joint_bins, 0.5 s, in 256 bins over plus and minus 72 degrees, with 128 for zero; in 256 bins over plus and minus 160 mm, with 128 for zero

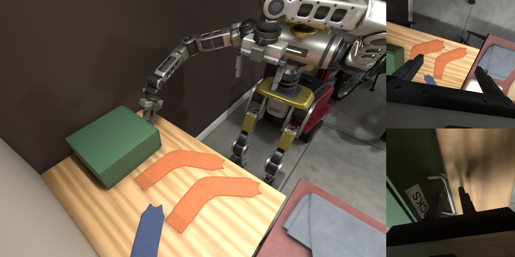R joints 53 63 -64 72 71 -53 -77, 551 -466 858, 44 -2 -90, -90 5 -44, 34. L joints 131 5 -105 67 -49 97 -121, 440 -6 1221, 0 0 -100, 0 100 0, 110. Torso joints 436. Base. Camera 988 182 1576, -54 -44 -72, -61 79 -2

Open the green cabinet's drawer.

127 127 128 126 128 129 127 0 128 128 128 128 128 128 128 255 128 128 128 128
